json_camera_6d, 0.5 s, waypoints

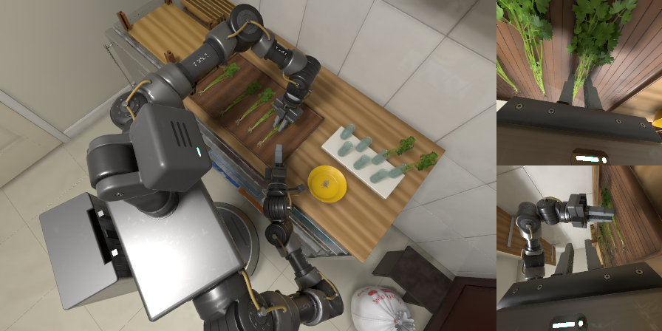R 108 -56 881, 7 -93 36, -1 36 93, 22. L 126 -163 1027, -26 57 78, 70 67 -25, 18. Base. Camera 919, 0 -36 -93
{"right": {"position": [0.108, -0.056, 0.881], "rotation": [0.997, 0.069, -0.021, -0.005, 0.360, 0.933], "gripper": 0.022}, "left": {"position": [0.126, -0.163, 1.027], "rotation": [0.661, -0.479, 0.578, 0.702, 0.666, -0.252], "gripper": 0.018}, "base": [0.000, 0.000, 0.000]}

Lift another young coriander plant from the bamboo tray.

{"right": {"position": [0.108, -0.056, 0.881], "rotation": [0.997, 0.069, -0.021, -0.005, 0.359, 0.933], "gripper": 0.022}, "left": {"position": [0.126, -0.162, 1.027], "rotation": [0.664, -0.482, 0.572, 0.702, 0.664, -0.255], "gripper": 0.017}, "base": [0.000, 0.000, 0.000]}
